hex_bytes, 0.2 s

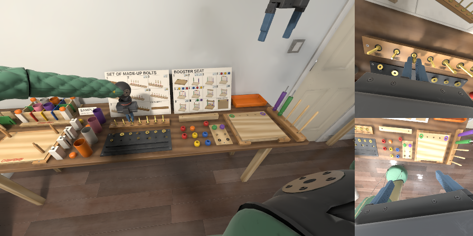R 332 94 529, 0 100 0, 92 0 40, 110. L -290 567 629, 0 100 0, 99 0 11, 11. Base. Camera 618, 0 66 75, 100 0 0

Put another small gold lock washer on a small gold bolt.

8008008008008008000008057F88C2800800800F2C800800800
